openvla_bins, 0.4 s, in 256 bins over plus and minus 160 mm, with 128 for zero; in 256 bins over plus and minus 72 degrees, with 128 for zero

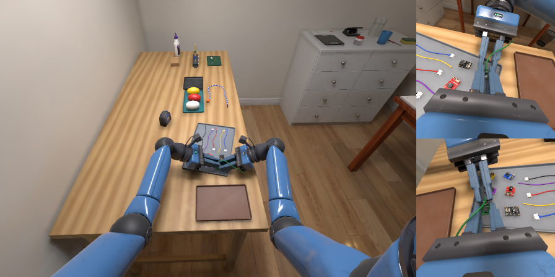R 62 114 844, -86 36 36, -1 -72 70, 21. L 31 102 835, 86 31 41, 6 72 -69, 11. Camera 707, 0 -70 -72

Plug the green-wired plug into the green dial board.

128 128 128 128 128 128 0 128 135 134 128 128 128 20
